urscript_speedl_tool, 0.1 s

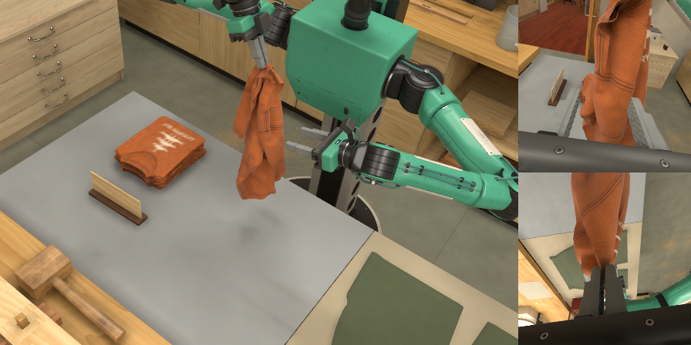R 66 761 1098, 34 91 -24, 57 0 82, 3. L 164 902 996, -80 24 55, 57 1 82, 55. Base. Camera 1304, 6 72 70, 100 -8 0

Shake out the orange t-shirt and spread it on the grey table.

speedl(in_tool([0.000, 0.000, 0.000, 0.00, 0.00, 0.00]), a=5) # right
rq_move(255) # right
speedl(in_tool([0.027, -0.013, 0.121, -0.03, 0.07, -0.03]), a=5) # left
rq_move(143) # left
set_base([0.000, 0.000, 0.00])
